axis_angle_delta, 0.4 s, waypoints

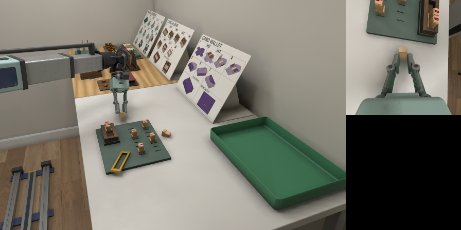R 279 -592 840, -61 13 -78, -11 96 25, 18. Base. Camera -765 -445 1367, 83 -30 -47, -35 -94 -2

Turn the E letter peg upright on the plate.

position: 0.0 0.2 0.6; rotation: 0.58 0.05 0.81 50.3; gripper: 0.9
